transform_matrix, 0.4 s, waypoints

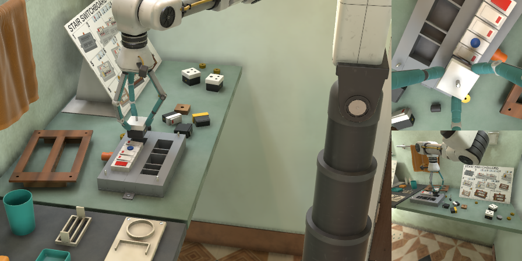R 504 -142 94, 3 0 -100, 100 1 3, 44, tips 0 -25 197, 27 14 199, -26 14 199. Base. Camera 88 1057 779, 19 -85 -49, -98 -21 -1
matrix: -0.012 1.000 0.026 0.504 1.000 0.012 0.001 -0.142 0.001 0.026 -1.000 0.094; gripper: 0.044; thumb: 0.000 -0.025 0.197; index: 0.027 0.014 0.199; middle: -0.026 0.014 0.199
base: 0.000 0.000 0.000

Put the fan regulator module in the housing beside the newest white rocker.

matrix: -0.004 0.999 0.037 0.506 1.000 0.004 -0.001 -0.144 -0.001 0.037 -0.999 0.075; gripper: 0.030; thumb: 0.000 -0.014 0.195; index: 0.002 0.005 0.191; middle: 0.001 0.004 0.191
